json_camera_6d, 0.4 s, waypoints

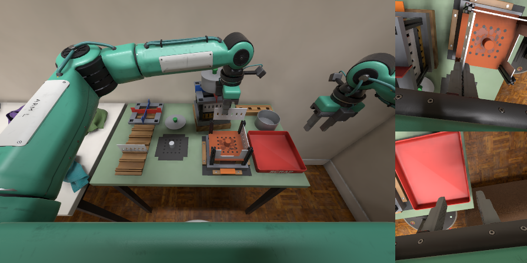R 423 -15 514, 0 63 77, 100 1 -1, 48. L 102 -79 539, 0 64 77, -1 77 -64, 1. Base. Head 0 50. Camera 573, 0 -64 -77
{"right": {"position": [0.423, -0.015, 0.514], "rotation": [0.010, -0.774, 0.633, 1.000, 0.008, -0.006], "gripper": 0.048}, "left": {"position": [0.102, -0.079, 0.539], "rotation": [1.000, 0.009, -0.009, -0.013, 0.769, -0.639], "gripper": 0.001}, "base": [0.000, 0.000, 0.000], "head": [-0.001, 0.874]}

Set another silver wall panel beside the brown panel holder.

{"right": {"position": [0.423, -0.015, 0.514], "rotation": [0.010, -0.778, 0.628, 1.000, 0.008, -0.006], "gripper": 0.048}, "left": {"position": [0.055, -0.129, 0.481], "rotation": [1.000, 0.007, -0.008, -0.011, 0.766, -0.643], "gripper": 0.000}, "base": [0.000, 0.000, 0.000], "head": [0.000, 0.874]}
